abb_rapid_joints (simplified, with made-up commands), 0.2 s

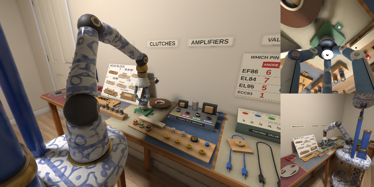R joints -42 33 -45 104 28 55 157, 506 61 873, 0 0 -100, -99 -14 0, 27, tips 0 -22 146, 20 11 146, -17 11 147. Torso joints 458. Base. Camera -156 -399 1220, 76 55 -35, 57 -82 -4
MoveAbsJ [-42.2,33.2,-45.2,104.1,28.5,54.8,156.6], v10, fine, tool0;
g_MoveTo 27.4;
Set_thumb [0.0,-22.3,146.0];
Set_index [19.5,10.7,146.3];
Set_middle [-17.4,10.9,146.6];
Set_torso [457.9];
Set_base [0.0,0.0,0.0];

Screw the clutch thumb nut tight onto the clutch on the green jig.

MoveAbsJ [-42.2,33.2,-45.2,104.1,28.4,54.8,156.5], v10, fine, tool0;
g_MoveTo 33.0;
Set_thumb [0.0,-24.7,146.1];
Set_index [21.5,12.6,146.3];
Set_middle [-21.6,12.6,146.8];
Set_base [0.0,-0.2,0.0];
